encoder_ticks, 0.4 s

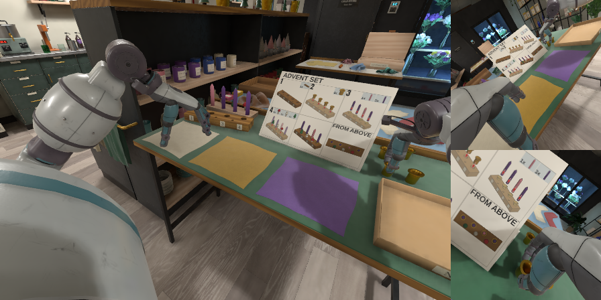R joints 121 -3 -83 49 62 -60 33, 979 234 50, 1 0 -100, 92 39 1, 33, tips 22 32 153, 30 84 154, 5 85 154. L joints -2 55 75 129 82 -94 5, 409 599 154, 0 0 -100, -100 0 0, 119, tips 21 13 152, 30 -130 154, 6 -130 154. Torso joints 283. Base. Head 58 33. Camera 225 76 452, 44 71 -55, 85 -53 0
3429,2014,1108,2601,2751,1362,2423,33,22,32,153,30,84,154,5,85,154,2030,2673,2904,3517,2980,979,2104,119,21,13,152,30,-130,154,6,-130,154,283,0,0,2048,2708,2424

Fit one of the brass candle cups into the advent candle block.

3472,2036,1116,2644,2783,1325,2421,18,23,42,151,30,77,153,6,81,153,2031,2674,2906,3518,2981,977,2106,119,21,13,152,30,-130,154,6,-130,154,282,0,0,2048,2708,2424
